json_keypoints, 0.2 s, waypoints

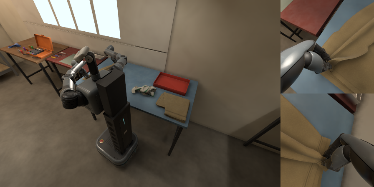R 505 -667 41, -55 -7 -83, 79 -36 -49, 0, tips 17 31 123, 24 48 124, 6 47 125, -13 48 121. L 577 -241 39, -50 -7 -86, -80 43 43, 0, tips 17 -41 124, 24 -58 124, 6 -58 125, -13 -53 121. Base. Camera -623 440 965, 39 -60 -70, -83 -55 1
{"right": {"points": [570.7, -658.0, 140.4, 496.7, -663.0, 45.6, 512.6, -670.2, 35.7], "thumb": [17.2, 31.4, 123.4], "index": [23.6, 48.1, 124.2], "middle": [5.6, 46.7, 124.5], "ring": [-12.6, 47.9, 121.4]}, "left": {"points": [637.1, -232.6, 142.4, 568.5, -237.0, 43.5, 584.7, -245.7, 34.8], "thumb": [17.0, -41.0, 123.8], "index": [24.5, -58.1, 124.4], "middle": [5.6, -57.5, 125.1], "ring": [-13.1, -52.8, 121.2]}, "base": [0.0, 0.0, 0.000]}

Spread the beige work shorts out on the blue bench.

{"right": {"points": [569.3, -659.3, 143.7, 496.5, -664.0, 48.0, 512.4, -671.3, 38.3], "thumb": [20.7, 61.4, 111.5], "index": [22.5, 31.0, 116.1], "middle": [5.6, 39.1, 120.0], "ring": [-12.2, 48.7, 121.4]}, "left": {"points": [634.3, -233.6, 151.1, 567.6, -237.7, 51.0, 583.7, -246.0, 42.6], "thumb": [21.2, -71.2, 108.7], "index": [22.7, -41.7, 117.8], "middle": [5.6, -48.3, 120.0], "ring": [-12.8, -51.5, 121.4]}, "base": [0.2, 0.0, -0.001]}
